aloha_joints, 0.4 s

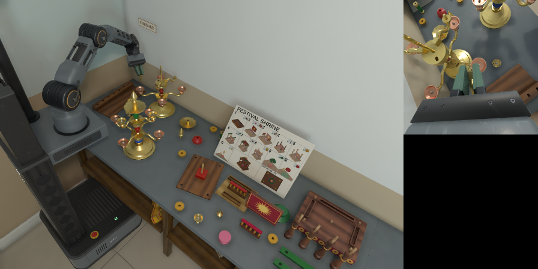R joints -24 53 70 -33 90 -39, 545 103 1011, -20 -68 -71, -96 29 0, 11. Torso joints 575. Base. Camera -260 -1022 1879, 57 43 -70, 67 -73 9
[-0.415, 0.926, 1.229, -0.569, 1.565, -0.689, 0.12, 0.575, 0.000, 0.000, 0.000]

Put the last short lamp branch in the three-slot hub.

[-0.364, 0.893, 1.234, -0.733, 1.405, -0.940, 0.09, 0.575, 0.000, 0.000, 0.000]
